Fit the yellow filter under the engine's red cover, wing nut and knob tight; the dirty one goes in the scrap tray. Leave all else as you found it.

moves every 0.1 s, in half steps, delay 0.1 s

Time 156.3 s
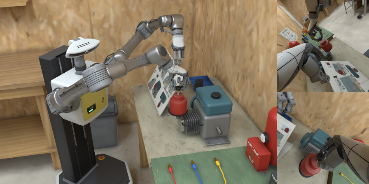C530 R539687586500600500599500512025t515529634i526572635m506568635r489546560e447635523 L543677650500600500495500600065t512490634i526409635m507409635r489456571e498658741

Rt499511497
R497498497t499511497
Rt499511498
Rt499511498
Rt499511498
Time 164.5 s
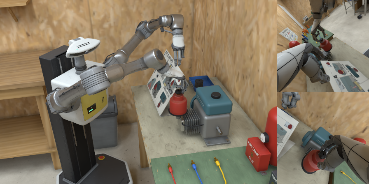C530 R536691583501600500599499513040t515526634i528584636m507581636r489544571e445636519 L543678650500600500495500600065t512490634i526409635m507409635r489456571e498658741

R542500498i498491499m500497499
R531498543i499498500
R508498568m500502501e529492550
R477498565i500501500e510482533
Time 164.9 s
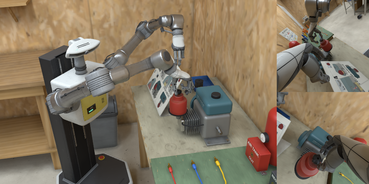C530 R543691584499600500599501512043t513516635i525575635m507575635r489544571e449639522 L543677649500600500495500600065t512490634i526409635m507409635r489456571e498658741

R457500545t502514499
R453498498t502511499
R458498457t500502500
R484498435t500499500
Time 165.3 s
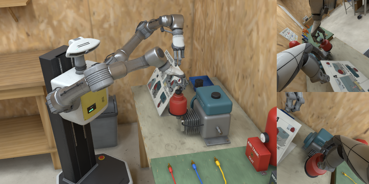C530 R536691590501600500599499512034t515527634i525576635m507580636r489544571e448635524 L543678650500600500495500600065t512490634i526409635m507409635r489456571e498658741

R512500429m499491498
R533500451m499486497
R544500488t500499500i498490499m500495499e529510527
R534498534i500497500m500499500
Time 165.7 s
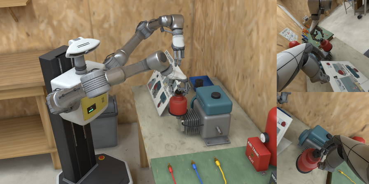C530 R540691579500600501599500512034t515526634i526577635m507575635r489544571e445639517 L543677649500600500495500600065t512490634i526409635m507409635r489456571e498658741

R514498565i501500500m500502500
R483498562i500501500
R462498546t502513499
R469498522t502513499
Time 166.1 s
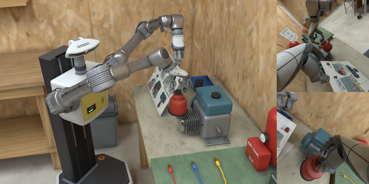C530 R541691590500600500599500512039t514520634i526576635m507576635r489544571e450637525 L543677650500600500495500600065t512490634i526409635m507409635r489456571e498658741

Rt501504500
Rt500499500
hold
R496498499
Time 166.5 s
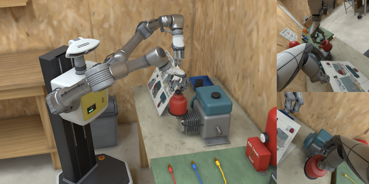C530 R538691592500600500599500512034t515526634i525576635m507576635r489544571e449636525 L543677649500600500495500600065t512490634i526409635m507409635r489456571e498658741

R480498486
R466498466e473494470
R481496443
R506498429m499492499
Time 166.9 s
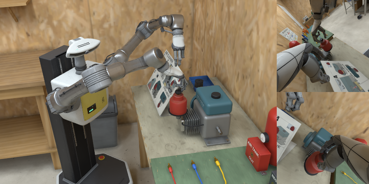C530 R535691588501600500599499513040t514525634i526576635m508587637r489544571e446635522 L543678650500600500495500600065t512490634i526409635m507409635r489456571e498658741

R529502446m498486497
R543502481i498490499m500493499
R537498529m500499500
R518496561i500499500m500502501
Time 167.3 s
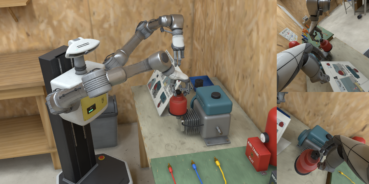C530 R542691580500600501599500512033t514525634i526575635m507574635r489544571e447639518 L543677649500600500495500600065t512490634i526409635m507409635r489456571e498658741

R488496565i500501500e517486540
R463498556t502511499e498480524
R453498518t502513499
R454498473t501504500
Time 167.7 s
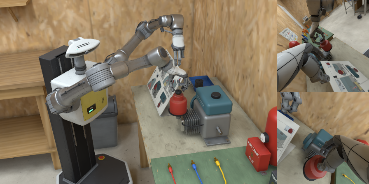C530 R539691592500600500599500512035t514524634i526576635m507576636r489544571e450636526 L543678650500600500495500600065t512490634i526409635m507409635r489456571e498658741

R475498440t500500501
R503500426t500498500
R527502442t500499500m498487497
R540502472i497491499m500491497
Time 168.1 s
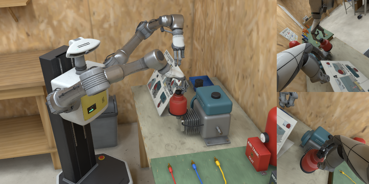C530 R537691581501600500599499513039t514525634i527583636m507578636r489544571e444637518 L543678650500600500495500600065t512490634i526409635m507409635r489456571e498658741

R537498520i499495499m500499499e535504538
R524498555i500499500m500501501e535494553
R492498566m500502501
R466498562t502510499i500501500
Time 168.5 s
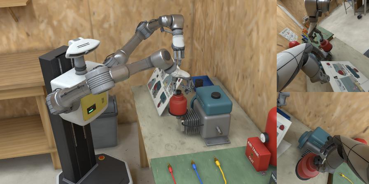C530 R543691585499600500599501512046t512513635i526575635m506575635r489544571e449638523 L543677649500600500495500600065t512490634i526409635m507409635r489456571e498658741

R456500524t502514499
R452500480t501505499
R471498445t500501500
R496498428t500498500
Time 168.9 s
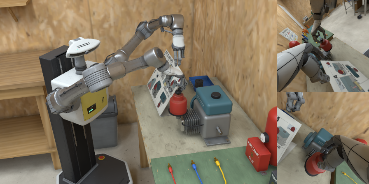C530 R535691589501600500599499513037t515527634i525576635m508584637r489544571e447635523 L543678650500600500495500600065t512490634i526409635m507409635r489456571e498658741

R523500438m498487497e500514483
R540500464i498491499m499489497e521512510
R538500513i499492499m500498499e536508534
R528500551i500498500m500501501
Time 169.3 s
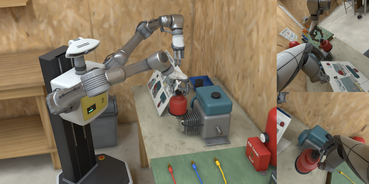C530 R541691579500600500599500512033t514526634i526576635m506574634r489544571e446638518 L543677649500600500495500600065t512490634i526409635m507409635r489456571e498658741

R500498565i500501500m501502501
R471498565
R456498532t502514499m500501500
R451498490
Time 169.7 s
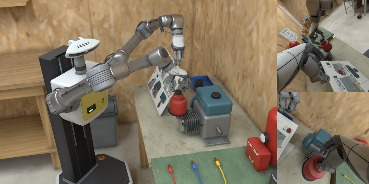C530 R540691592500600500599500512037t514523634i526576635m507576635r489544571e450637526 L543678650500600500495500600065t512490634i526409635m507409635r489456571e498658741

R465498450t500501500e468496462
R491498431
R520500435m498489498
R539502456i497492499m499487497
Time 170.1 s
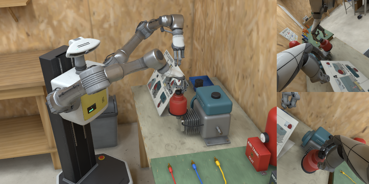C530 R536691583501600500599499513041t515526634i528585636m507581636r489544571e444636519 L543678650500600500495500600065t512490634i526409635m507409635r489456571e498658741

R540500503i498491499m500497499
R531498545i500498500m500501500
R504498566
R474498568i500501501m500501501e508482534
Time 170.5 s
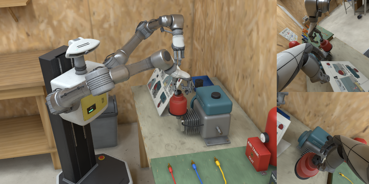C530 R544691584499600500599501512043t513516635i525575635m506575635r489544571e449639522 L543677649500600500495500600065t512490634i526409635m507409635r489456571e498658741

R454496542t502514499
R449496500t502510499i500501500
R464498454t500502500
R486498429
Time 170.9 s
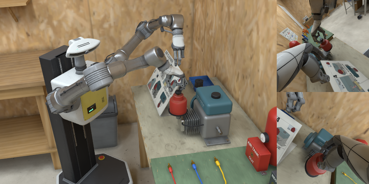C530 R535691590501600500599499513035t515527634i525576636m507580637r489544571e447635524 L543678650500600500495500600065t512490634i526409635m507409635r489456571e498658741

R516502431t500498500
R537502447m499486496
R541500490t500499500i497491499m500494498e529508527
R535498538m500499500
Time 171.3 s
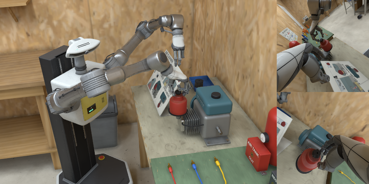C530 R540691579500600501599500512034t515526634i526577635m507575634r489544571e445638517 L543677649500600500495500600065t512490634i526409635m507409635r489456571e498658741

R509496567i500499500m500502501
R480498568i500501500
R456496549t502513499
R450498510t502511499
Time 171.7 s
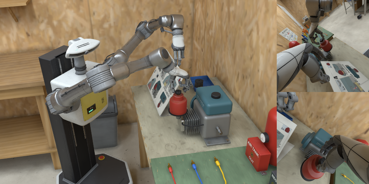C530 R540691591500600500599500513038t514521634i525576635m507576635r489544571e450637525 L543677649500600500495500600065t512490634i526409635m507409635r489456571e498658741

R461498463t500503500
R482498433t500499500e471504459
R512500429m498494499
R533502445m497486497
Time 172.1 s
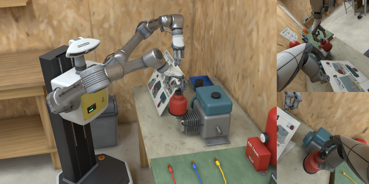C530 R535691585501600500599499514042t515526634i528582636m509587637r489544571e445636520 L543678651500600500494500600065t512490634i526409635m507409635r489456571e498658741

R523500489i497491499m499492498
R504498535m500499500
R497496540i500499500
Rm500502500
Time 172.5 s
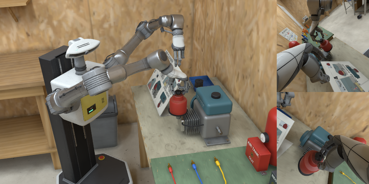C530 R539691584500600500599500512033t514525634i525575635m507575635r489544571e447637520 L543677649500600500495500600065t512490634i526409635m507409635r489456571e498658741

R496498499500502500500i501501500m500501500
hold
R497498497
hold
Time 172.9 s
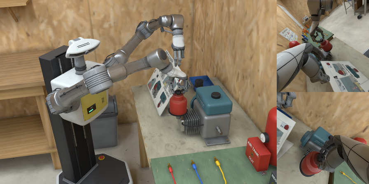C530 R539691585500600500599500511035t514525634i526576635m507576635r489544571e447637522 L543677649500600500495500600065t512490634i526409635m507409635r489456571e498658741

hold
hold
Rt500503500i500497500m500497500
Rt501504500i500496500m500495500
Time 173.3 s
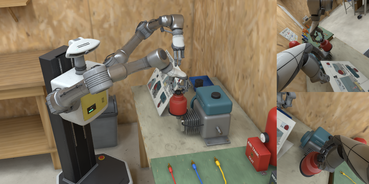C530 R539691585500600500599500511034t514525634i526576635m507576635r489544571e448637522 L543677650500600500495500600065t512490634i526409635m507409635r489456571e498658741

Rt501504500i500495500
Rt500499500i500495500m500495500
Ri499500500m500495500
Rt500505499i499498499m500499499
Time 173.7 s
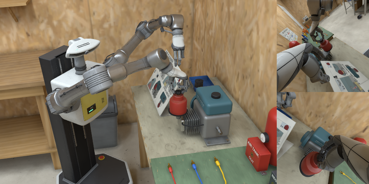C530 R539691585500600500599500511029t514526634i526571636m507570636r489544571e448637522 L543677650500600500495500600065t512490634i526409635m507409635r489456571e498658741

Rt502520495i499492498m500494497r500500498
Rt503527493i499488497m499491496r500500497
R497498500500510500500t502524493m499490496r500500497
R497498500500530500500t502524493i498488496r500500497
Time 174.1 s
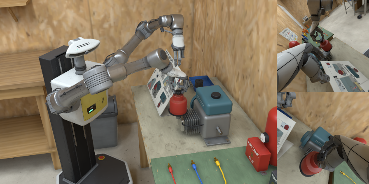C530 R539691585500600500599500510025t515529634i526571635m507570635r489544569e447637522 L543677649500600500495500600065t512490634i526409635m507409635r489456571e498658741

R499498501500546500500t502525492i498487496m500489496r500500497e504472541
R499498501500554500500t503529490i497486495m500488495r500500497
R497498500499556499500t503532488i497485495m500487494r500501497
R499498501499556499500t504534487i497484495m499486494r500501497
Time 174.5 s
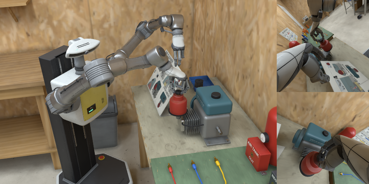C530 R539691585499600500597501477025t515529634i526570635m507569635r489544565e448632529 L543677649500600500495500600065t512490634i526409635m507409635r489456571e498658741

R499498501499556499500t504534487r500501497
R499498501499556499500t504534487e515482564
R500498503500556500500t504534487r500501498
R501498504500556500500t504534487i496483494m500490496
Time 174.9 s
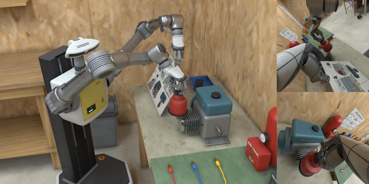C530 R539691584500600500581500441023t515529634i527570635m506566634r489545561e450628539 L543677649500600500495500600065t512490634i526409635m507409635r489456571e498658741

R501498501499548499500t504534487r500501499
R499498499499526499500t504534487m500487495
Rt504533487
Rt504533487i496485495
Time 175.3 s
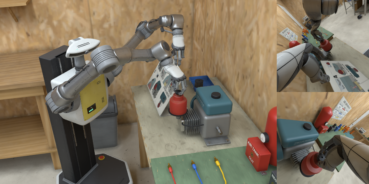C530 R539691585500600500564500423024t515529634i527569635m506569635r489546560e453626549 L543678650500600500495500600065t512490634i526409635m507409635r489456571e498658741

Rt504533487
Rt502519494i497491497m500492497
Rt500502500i500499500m500499500
Rt500499500i500501500m500501500
hold
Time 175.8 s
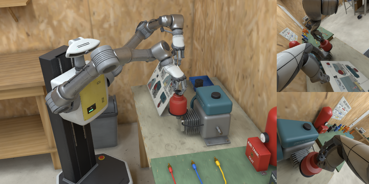C530 R539691585500600500563500423027t515527634i528569635m506569635r489546560e453626549 L543677650500600500495500600065t512490634i526409635m507409635r489456571e498658741

Rt500501500i500501500m500501500
Rt500501500i500501500m500502500
Rt500498499i500504500m500505500
Rt499495499i499508500m500508500r500498505
Rt499492499i499509500m500509500r500497507
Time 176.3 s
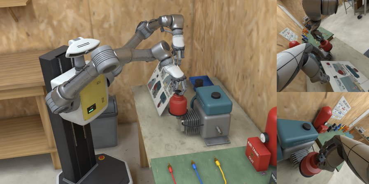C530 R539691585500600500563500422031t514525634i528572635m506572635r489546560e453626549 L543677650500600500495500600065t512490634i526409635m507409635r489456571e498658741

Rt499495500r500498507
Rt500499500i499503500r500499506
Rr500500504
R497488500
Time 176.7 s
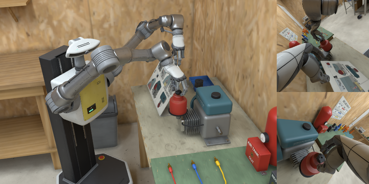C530 R539691585500600500563500422046t513519634i526581635m506581635r489543569e453627549 L543677650500600500495500600065t512490634i526409635m507409635r489456571e498658741

R497464500
R492446489500496500500e483484500
R480440466500488500500e469478471
R468452439500480500500e458482435
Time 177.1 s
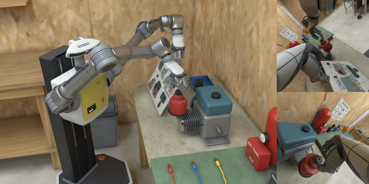C530 R539685584500600500564500423046t514519634i526581635m506581635r489543571e451624549 L543678650500600500495500600065t512490634i526409635m507409635r489456571e498658741

R458474418500472500500e447494406
R454492408500466500500e440506393
R454496405501464501500e436514392
R454494408501466501500
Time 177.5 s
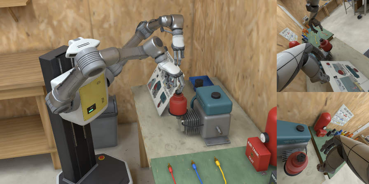C530 R531679568500600500578499437046t514520634i526581635m506581635r489543571e438622530 L543677649500600500495500600065t512490634i526409635m507409635r489456571e498658741

R453494409500466500500
R454496411500466500500
R457498413501468501500e433532426
R464496429501474501500
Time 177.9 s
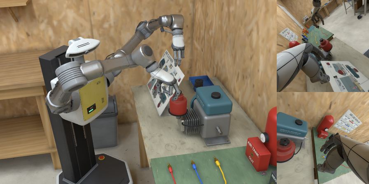C530 R521678548501600500592499460046t514520634i526581635m506581635r489543571e422628508 L543677650500600500495500600065t512490634i526409635m507409635r489456571e498658741

R473496453500484500500
R485498476500492500500
hold
R497498497
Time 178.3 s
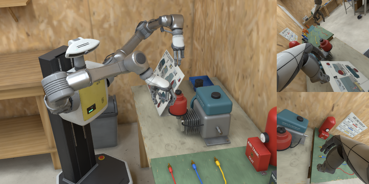C530 R515678537501600500596499473046t514520634i526581635m506581635r489543571e412632500 L543677649500600500495500600065t512490634i526409635m507409635r489456571e498658741

hold
R496498499500500500500
R497498500
hold
hold
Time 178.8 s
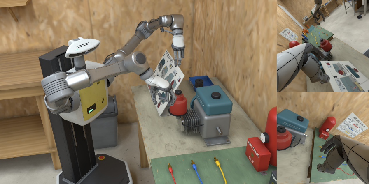C530 R515678537500600500596500474046t514520634i526581635m506581635r489543571e412632500 L543677649500600500495500600065t512490634i526409635m507409635r489456571e498658741

hold
hold
hold
hold
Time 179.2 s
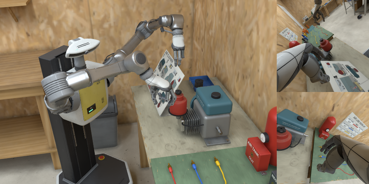C530 R515678537500600500596500474046t514520634i526581635m506581635r489543571e412632500 L543677650500600500495500600065t512490634i526409635m507409635r489456571e498658741

hold
hold
hold
hold
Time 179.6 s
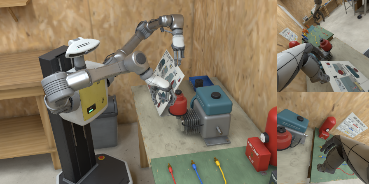C530 R515678537500600500596500474046t514520634i526581635m506581635r489543571e412632500 L543677650500600500495500600065t512490634i526409635m507409635r489456571e498658741

done
